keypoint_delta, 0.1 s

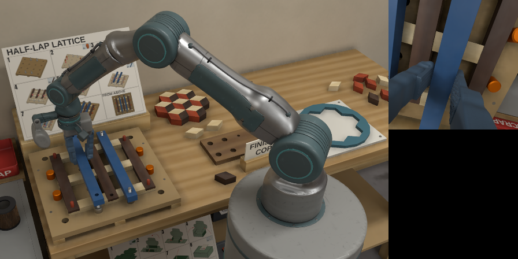R -339 987 1140, 0 100 0, -91 0 -42, 29. Base. Camera 1077, 1 60 80, 100 -2 0

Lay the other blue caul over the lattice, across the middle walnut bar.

R500506501475499487528499511 B500500500
